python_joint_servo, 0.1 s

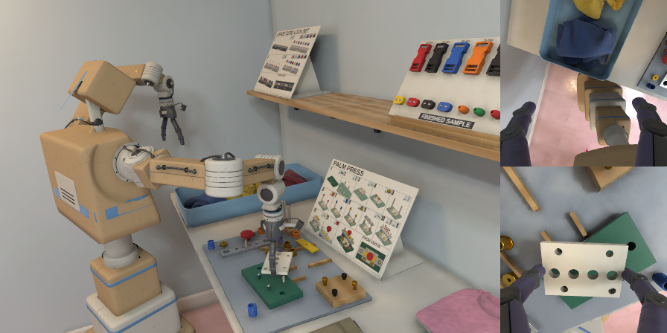R joints 113 83 -122 105 -77 1 -102, 288 -514 851, 2 3 -100, -84 -55 -4, 101, tips 0 -59 147, 0 58 147. L joints 145 11 -117 89 -78 52 -109, 377 160 1132, 0 0 -100, 0 -100 0, 126, tips 0 75 146, 0 -74 147. Torso joints 477. Base. Camera -433 -1287 1497, 61 73 -30, 74 -67 -10
right.servo_j([1.967, 1.452, -2.129, 1.839, -1.338, 0.011, -1.775])
right.gripper.move(0.101)
right.move_thumb(0.000, -0.059, 0.147)
right.move_index(0.000, 0.058, 0.147)
left.servo_j([2.524, 0.193, -2.041, 1.559, -1.364, 0.904, -1.903])
left.gripper.move(0.126)
left.move_thumb(0.000, 0.075, 0.146)
left.move_index(0.000, -0.074, 0.147)
torso.move(0.477)
base.move(0.000, 0.000, 0.000)

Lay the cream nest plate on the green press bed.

right.servo_j([1.966, 1.481, -2.120, 1.896, -1.359, -0.013, -1.913])
right.gripper.move(0.086)
right.move_thumb(0.000, -0.019, 0.143)
right.move_index(0.000, -0.002, 0.134)
